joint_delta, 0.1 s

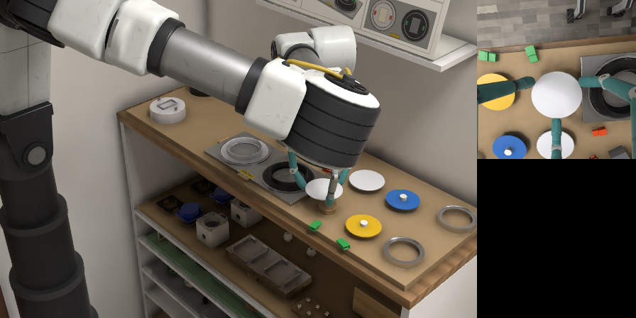R joints 54 66 -76 121 66 -81 1, 455 -314 920, 1 0 -100, 58 81 1, 70, tips 0 -41 199, 36 21 199, -36 21 200. Torso joints 498. Base. Camera -375 -1000 1688, 56 63 -55, 74 -67 -2

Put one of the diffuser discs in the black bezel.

R526446482511494468558496t500501500i498499500m501499499
